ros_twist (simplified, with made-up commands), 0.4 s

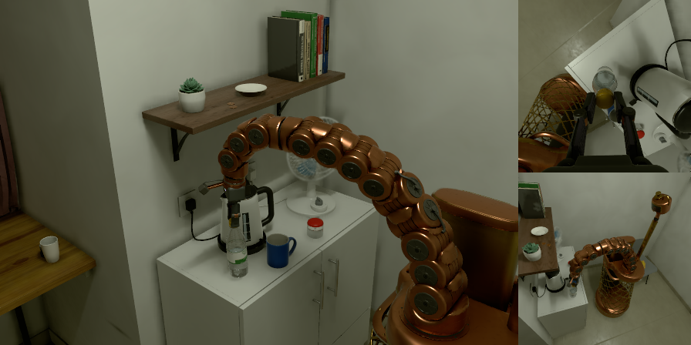R 186 -606 242, -3 -11 -99, -53 -84 11, 30. Camera 1157 373 1042, -68 -60 -42, -66 75 -2

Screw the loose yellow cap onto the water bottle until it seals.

twist: {linear: {x: -0.007, y: 0.037, z: -0.001}, angular: {x: 0.19, y: -0.06, z: -0.10}}
gripper: {position: 0.000}
